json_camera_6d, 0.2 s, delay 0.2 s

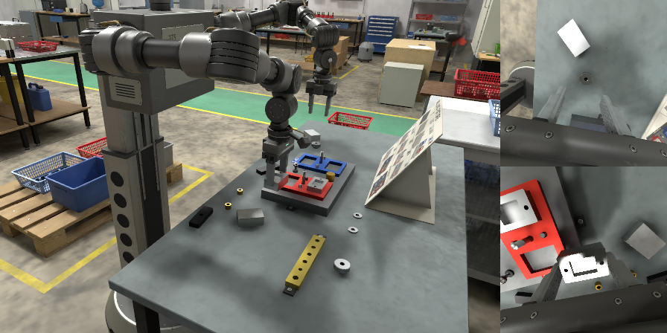R 78 29 1051, -3 90 43, -51 36 -78, 69. L 274 -220 1438, -3 90 44, 88 23 -41, 55. Base. Camera 1422, 3 -90 -44
{"right": {"position": [0.078, 0.029, 1.051], "rotation": [0.857, 0.249, -0.452, -0.515, 0.358, -0.779], "gripper": 0.069}, "left": {"position": [0.274, -0.220, 1.438], "rotation": [0.471, -0.374, 0.799, 0.882, 0.230, -0.412], "gripper": 0.055}, "base": [0.000, 0.000, 0.000]}

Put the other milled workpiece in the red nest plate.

{"right": {"position": [0.122, 0.005, 1.112], "rotation": [0.880, 0.227, -0.417, -0.474, 0.371, -0.799], "gripper": 0.059}, "left": {"position": [0.274, -0.220, 1.438], "rotation": [0.471, -0.374, 0.799, 0.882, 0.230, -0.412], "gripper": 0.056}, "base": [0.000, 0.000, 0.000]}
